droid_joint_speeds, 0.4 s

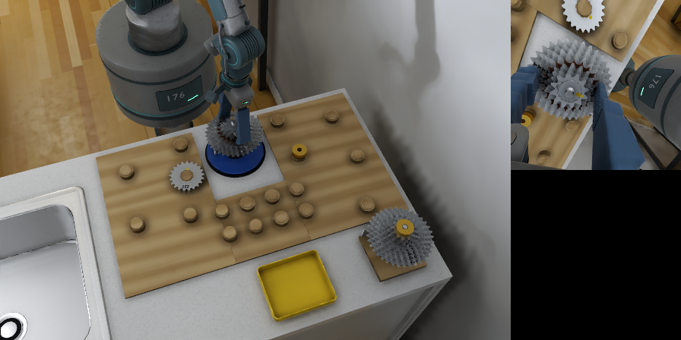R joints -10 18 127 -10 44 -75, 406 35 120, -12 -15 -98, -99 -4 13, 82. Torso joints 261. Base. Camera 1186 -298 1160, -48 26 -84, 47 88 0

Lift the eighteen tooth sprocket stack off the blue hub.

[0.00, 0.02, -0.01, 0.00, 0.01, 0.01, 0.22, 0.000, 0.000, 0.000, 0.000]
